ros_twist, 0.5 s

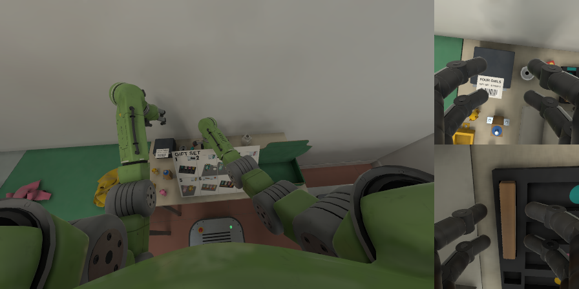R 535 1 847, -11 0 -99, 99 5 -11, 36, tips 18 -26 146, 18 26 146, -18 26 146, -18 -26 146. L 593 250 1125, 42 4 -91, 9 -100 0, 38, tips 18 27 147, 18 -27 147, -18 -27 147, -18 27 147. Base. Head -5 58. Camera 103 -5 1656, 53 -5 -85, -9 -100 0

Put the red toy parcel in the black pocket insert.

right_twist: {linear: {x: 0.000, y: 0.001, z: 0.032}, angular: {x: 0.00, y: 0.00, z: 0.00}}
right_gripper: {position: 0.036}
right_thumb: {thumb_x: 0.000, thumb_y: 0.000, thumb_z: 0.000}
right_index: {index_x: 0.000, index_y: 0.000, index_z: 0.000}
right_middle: {middle_x: 0.000, middle_y: 0.000, middle_z: 0.000}
right_ring: {ring_x: 0.000, ring_y: 0.000, ring_z: 0.000}
left_twist: {linear: {x: 0.000, y: 0.000, z: 0.000}, angular: {x: 0.00, y: 0.00, z: 0.00}}
left_gripper: {position: 0.039}
left_thumb: {thumb_x: 0.000, thumb_y: 0.000, thumb_z: 0.000}
left_index: {index_x: 0.000, index_y: 0.000, index_z: 0.000}
left_middle: {middle_x: 0.000, middle_y: 0.000, middle_z: 0.000}
left_ring: {ring_x: 0.000, ring_y: 0.000, ring_z: 0.000}
cmd_vel: {linear: {x: 0.000, y: 0.000}, angular: {z: 0.000}}
head: {pan: 0.00, tilt: 0.00}
